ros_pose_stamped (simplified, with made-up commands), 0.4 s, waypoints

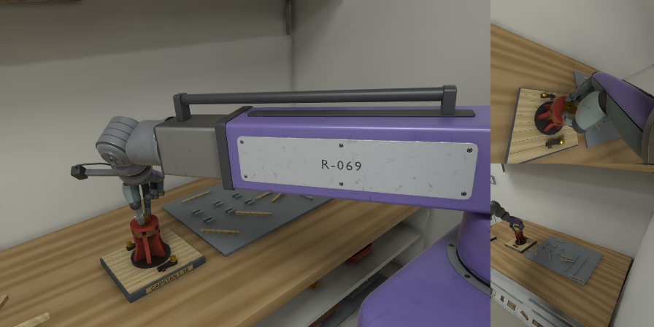R 652 236 129, 1 1 -100, 87 -49 0, 19, tips 16 29 121, 24 62 123, 6 64 123, -8 28 66, -17 30 57. Base. Camera -27 439 498, 76 -54 -37, -60 -79 -7
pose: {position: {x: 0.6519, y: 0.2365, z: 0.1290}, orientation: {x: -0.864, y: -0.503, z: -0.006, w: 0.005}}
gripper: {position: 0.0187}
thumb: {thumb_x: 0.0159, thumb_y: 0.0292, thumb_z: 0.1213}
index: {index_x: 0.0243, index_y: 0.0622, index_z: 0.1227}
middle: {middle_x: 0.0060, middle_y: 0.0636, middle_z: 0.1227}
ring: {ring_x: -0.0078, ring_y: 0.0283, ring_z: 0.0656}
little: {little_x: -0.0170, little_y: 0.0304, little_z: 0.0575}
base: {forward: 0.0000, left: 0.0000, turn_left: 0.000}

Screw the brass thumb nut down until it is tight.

pose: {position: {x: 0.6519, y: 0.2357, z: 0.1292}, orientation: {x: -0.996, y: -0.084, z: -0.001, w: 0.001}}
gripper: {position: 0.0039}
thumb: {thumb_x: 0.0160, thumb_y: 0.0441, thumb_z: 0.1163}
index: {index_x: 0.0222, index_y: 0.0533, index_z: 0.1203}
middle: {middle_x: 0.0057, middle_y: 0.0541, middle_z: 0.1188}
ring: {ring_x: -0.0079, ring_y: 0.0288, ring_z: 0.0633}
little: {little_x: -0.0162, little_y: 0.0311, little_z: 0.0577}
base: {forward: 0.0000, left: -0.0001, turn_left: 0.000}
